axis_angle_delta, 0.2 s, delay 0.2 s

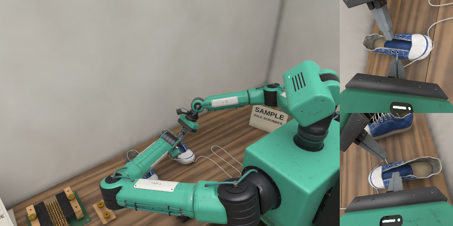R 684 -12 95, 2 56 -83, 100 -2 1, 0. L 651 64 86, 45 -39 -80, -87 -1 -49, 1. Base. Camera -200 650 1073, 67 -46 -59, -58 -81 -3

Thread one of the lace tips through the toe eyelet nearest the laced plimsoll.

right position: 0.0 0.0 0.0; gripper: 0.0
left position: 0.3 -0.7 -0.5; rotation: 0.61 -0.36 0.71 1.5; gripper: 0.0
base: 0.0 0.0 0.0
